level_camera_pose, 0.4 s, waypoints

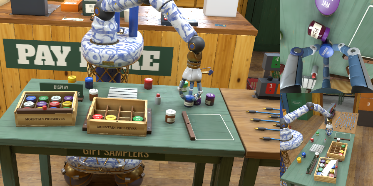R 263 706 1468, -1 100 1, -25 1 -97, 37, tips 0 -27 146, 23 13 146, -23 13 146. Base. Camera 760, 2 43 90, 100 -4 0
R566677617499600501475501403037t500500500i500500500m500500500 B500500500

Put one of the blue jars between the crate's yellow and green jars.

R560663613499600501476501403022t500510496i486493494m514493494
